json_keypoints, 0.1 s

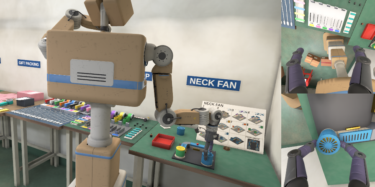R 143 -568 58, 0 1 -100, 90 -45 0, 52, tips 0 -34 146, 0 34 146. L 392 117 458, 0 0 -100, 0 -100 0, 126, tips 0 75 146, 0 -74 147. Base. Camera -875 -324 558, 97 14 -18, 16 -99 7
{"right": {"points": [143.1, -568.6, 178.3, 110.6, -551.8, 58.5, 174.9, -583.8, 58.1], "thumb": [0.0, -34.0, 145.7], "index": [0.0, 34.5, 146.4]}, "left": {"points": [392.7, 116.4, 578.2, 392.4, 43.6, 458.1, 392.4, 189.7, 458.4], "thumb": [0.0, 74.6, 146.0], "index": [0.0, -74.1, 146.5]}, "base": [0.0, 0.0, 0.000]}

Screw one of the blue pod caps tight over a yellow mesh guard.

{"right": {"points": [143.4, -568.9, 178.7, 126.2, -544.7, 59.0, 158.5, -591.6, 58.4], "thumb": [0.0, -24.0, 143.8], "index": [0.0, 19.7, 143.5]}, "left": {"points": [392.4, 116.4, 578.3, 392.1, 43.6, 458.2, 392.2, 189.7, 458.4]}}
